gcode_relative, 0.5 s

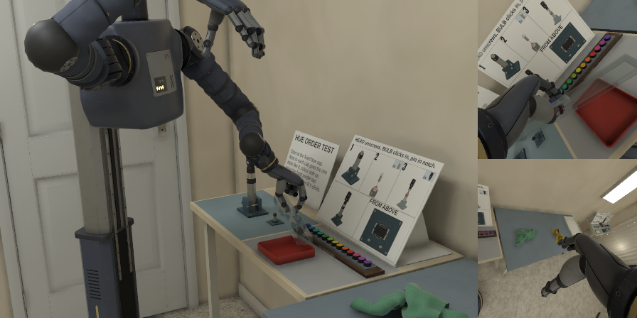R 449 -284 605, 0 0 -100, 100 0 0, 96, tips 15 -12 123, 21 106 124, 4 106 125, -13 107 122, -28 104 102. L 407 186 109, 0 0 -100, -88 -48 0, 8, tips 16 -37 123, 23 -60 125, 7 -60 124, -10 -43 56, -22 -42 51. Base. Camera 944 -1421 705, -38 89 -25, 92 39 -4

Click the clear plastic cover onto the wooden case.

T2 G91 G1 X96.5 Y-12.5 Z-15.7 A-0.2 B0.1 C13.5 S0.0
